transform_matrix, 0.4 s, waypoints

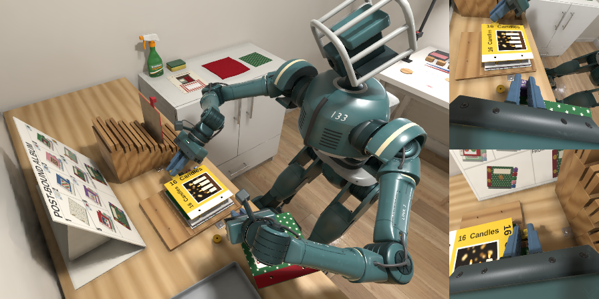R 579 -146 73, 76 9 -65, 11 -99 0, 14. L 505 128 121, -18 -77 -61, -97 23 0, 14. Base. Camera 774 486 749, -39 -63 -67, -86 51 2
right matrix: 0.645 0.114 0.755 0.579 0.075 -0.993 0.086 -0.146 0.760 0.001 -0.650 0.073; gripper: 0.014
left matrix: -0.145 -0.972 -0.183 0.505 -0.592 0.234 -0.772 0.128 0.793 -0.004 -0.609 0.121; gripper: 0.014
base: 0.000 0.000 0.000

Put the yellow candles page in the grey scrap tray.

right matrix: 0.649 0.049 0.759 0.588 0.033 -0.999 0.037 -0.131 0.760 0.001 -0.650 0.081; gripper: 0.000
left matrix: -0.144 -0.972 -0.184 0.505 -0.595 0.234 -0.769 0.128 0.791 -0.002 -0.612 0.122; gripper: 0.000
